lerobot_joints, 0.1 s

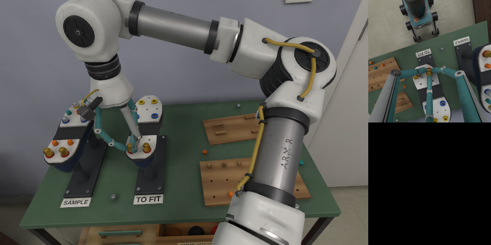R joints 132 30 -81 104 -64 104 -143, 463 -24 183, 0 0 -100, 74 67 0, 14, tips 0 -15 200, 11 6 200, -11 6 199. Torso joints 128. Base. Camera 87 -177 590, 74 3 -67, -2 -100 -6
{"j1.pos": 132.2, "j2.pos": 29.5, "j3.pos": -80.8, "j4.pos": 104.4, "j5.pos": -64.3, "j6.pos": 104.1, "j7.pos": -142.6, "grip.pos": 8, "thumb_x.pos": 0.0, "thumb_y.pos": -15.4, "thumb_z.pos": 199.8, "index_x.pos": 10.9, "index_y.pos": 5.8, "index_z.pos": 200.0, "middle_x.pos": -11.3, "middle_y.pos": 6.2, "middle_z.pos": 199.4, "t1.pos": 128.1, "forward.pos": 0.0, "left.pos": 0.0, "turn_left.pos": 0.0}

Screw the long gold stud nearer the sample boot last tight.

{"j1.pos": 134.7, "j2.pos": 30.0, "j3.pos": -84.3, "j4.pos": 104.6, "j5.pos": -63.1, "j6.pos": 101.8, "j7.pos": -116.9, "grip.pos": 3, "thumb_x.pos": 0.0, "thumb_y.pos": -9.3, "thumb_z.pos": 197.8, "index_x.pos": 3.9, "index_y.pos": 1.8, "index_z.pos": 197.0, "middle_x.pos": -5.3, "middle_y.pos": 3.2, "middle_z.pos": 197.0, "t1.pos": 129.6, "forward.pos": 0.0, "left.pos": 0.1, "turn_left.pos": 0.0}
